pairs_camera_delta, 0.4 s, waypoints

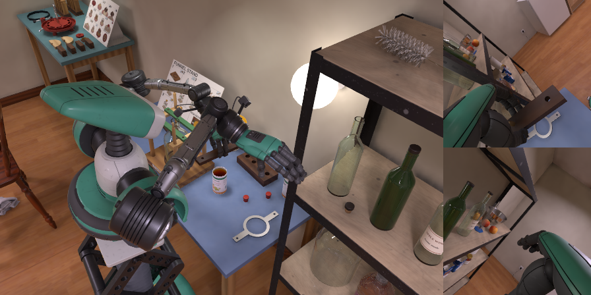R 145 64 938, 40 83 39, 74 -5 -67, 96, tips 15 -12 123, 21 106 124, 4 106 125, -13 107 122, -28 104 102. L -13 12 1374, 9 73 68, -56 -52 64, 27, tips 15 -26 124, 23 -69 125, 6 -69 125, -10 -43 56, -22 -42 51. Base. Camera 2045, 1 -75 -66

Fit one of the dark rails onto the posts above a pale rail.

R: position x=-1 y=+0 z=+0 rotation rx=+0.0 ry=+0.1 rz=+0.0 thumb thumb_x=+0 thumb_y=+0 thumb_z=+0 index index_x=+0 index_y=+0 index_z=+0 ring ring_x=+0 ring_y=+0 ring_z=+0 | L: position x=-1 y=+0 z=+0 rotation rx=+0.0 ry=+0.1 rz=-0.1 grip=-15 thumb thumb_x=+1 thumb_y=-14 thumb_z=-3 index index_x=-1 index_y=+7 index_z=-2 middle middle_x=-1 middle_y=+7 middle_z=-3 ring ring_x=+0 ring_y=+0 ring_z=+0 little little_x=+1 little_y=+1 little_z=+1 | base forward=+15 left=+110 turn_left=+2.6
